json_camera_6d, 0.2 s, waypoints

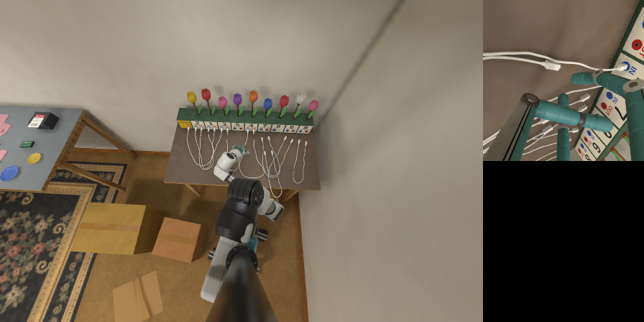R 8 -63 1201, 30 -21 93, 36 -88 -32, 47, tips 0 54 154, 16 9 200, -16 9 199. Base. Head -72 66. Camera 1991, 0 -40 -91
{"arm": {"position": [0.008, -0.063, 1.201], "rotation": [-0.886, -0.425, 0.185, 0.356, -0.880, -0.315], "gripper": 0.047, "thumb": [0.000, 0.054, 0.154], "index": [0.016, 0.009, 0.200], "middle": [-0.016, 0.009, 0.199]}, "base": [0.000, 0.000, 0.000], "head": [-1.260, 1.151]}

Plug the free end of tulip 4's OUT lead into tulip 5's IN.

{"arm": {"position": [0.008, -0.054, 1.220], "rotation": [-0.902, -0.396, 0.173, 0.332, -0.891, -0.309], "gripper": 0.047, "thumb": [0.000, 0.053, 0.154], "index": [0.016, 0.009, 0.199], "middle": [-0.016, 0.008, 0.199]}, "base": [0.000, 0.000, 0.000], "head": [-1.261, 1.151]}
